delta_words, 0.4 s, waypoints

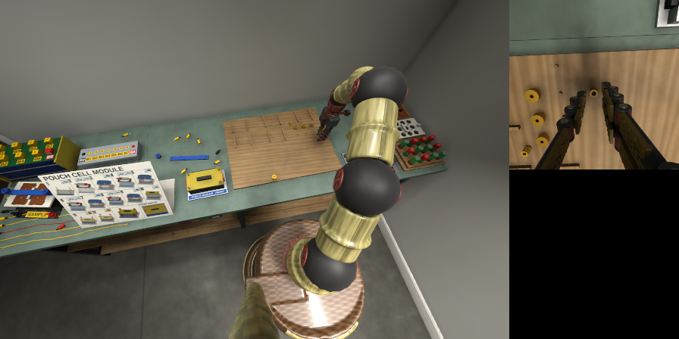R 366 882 652, 0 100 0, 20 0 -98, 25. Camera 943, 0 89 45, 100 0 0

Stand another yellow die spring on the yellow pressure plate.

R left 3 down 27 tipaway 0
